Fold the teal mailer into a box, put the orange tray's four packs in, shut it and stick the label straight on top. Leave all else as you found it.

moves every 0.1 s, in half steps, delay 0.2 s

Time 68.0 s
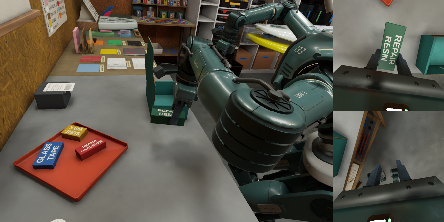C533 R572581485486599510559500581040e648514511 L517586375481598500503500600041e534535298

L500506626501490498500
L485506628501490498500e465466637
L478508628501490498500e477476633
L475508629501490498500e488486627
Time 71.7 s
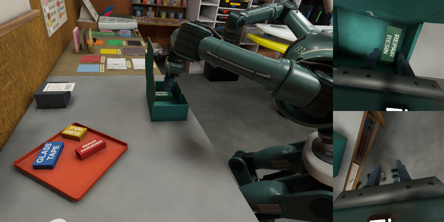C533 R572581485486599510559501581040e648514511 L511595451481598497483499598051e523530379

L521482378498502503500
L522494372500502504500
L523498370498500503500
L521498371498500503500
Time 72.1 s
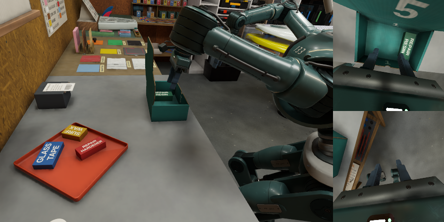C533 R572581485486599510559501581040e648514511 L515586430477597497484499599051e520520362

L521498371498500503500e510504376
L522500369498500503500e521512371
L512500370498502503500e533526367
L495500371498502503500e546544361
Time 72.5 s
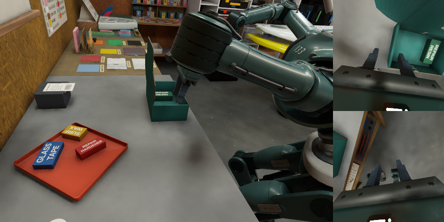C533 R572581485486599510559501581040e648514511 L520585402474596497485499599051e520520335

L465500380498500503500
L435500394498500503540
L407502415497500505540
L389504432497502505540
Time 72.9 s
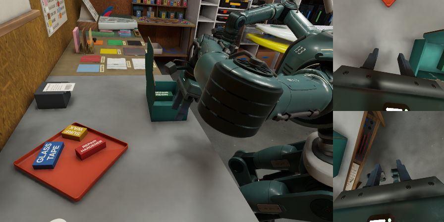C533 R572581485486599510559501581040e648514511 L516585376471596497486499599052e529529306

L378504453497502505540
L370504469498500503533
L369506478498500503500
L368506480498502506500e474480533
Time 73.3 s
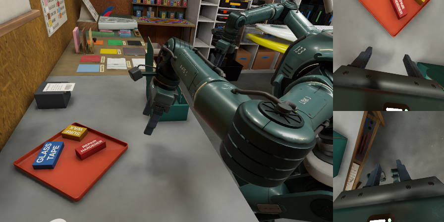C533 R572581485486599510559501581040e648514511 L492585363468595496487499599087e536538295

L368504480498502506500e473472539
L370504481498502506500
L369510483498502506500
L370518481498502506500
